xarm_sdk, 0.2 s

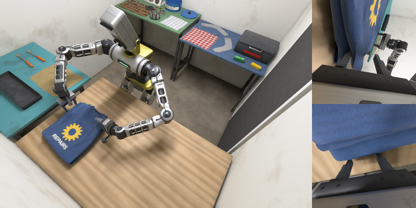R 498 -181 813, 0 -1 -100, 100 1 0, 70. L 477 101 865, 5 -92 -38, 1 -38 93, 60. Base. Camera 749 663 1841, -52 -30 -80, -59 81 8
right.set_servo_cartesian([497.6, -180.8, 812.7, 180.0, 0.5, 90.8])
right.set_gripper_position(539)
left.set_servo_cartesian([477.4, 100.7, 865.2, 112.2, -0.5, 2.6])
left.set_gripper_position(464)
base.move(0.0, 0.0, 0.0)

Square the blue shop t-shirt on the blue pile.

right.set_servo_cartesian([497.6, -180.7, 812.6, 180.0, 0.5, 90.7])
left.set_servo_cartesian([476.7, 99.5, 863.6, 112.0, -0.4, 2.5])
left.set_gripper_position(466)
base.move(-0.2, 0.0, 0.0)
